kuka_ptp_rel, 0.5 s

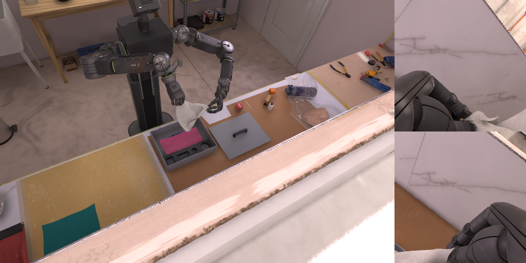R joints 122 29 -97 92 88 -74 68, 562 -44 432, 0 15 -99, 100 1 0, 0, tips 13 37 105, 20 43 106, 4 41 106, -11 38 102, -23 40 92. L joints 44 62 -57 106 152 -11 2, 548 139 265, 5 -99 -9, -100 -5 0, 0, tips 12 -32 105, 19 -42 106, 3 -41 106, -11 -38 102, -23 -40 92. Torso joints 796. Base. Camera 1190 -386 1248, -46 33 -83, 50 86 7

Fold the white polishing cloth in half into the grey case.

R: PTP_REL {A1 5.30, A2 -6.52, A3 -5.34, A4 -5.32, A5 3.75, A6 -1.80, A7 -4.19}
L: PTP_REL {A1 -11.95, A2 -8.58, A3 11.06, A4 -2.75, A5 1.24, A6 -2.29, A7 -6.42}
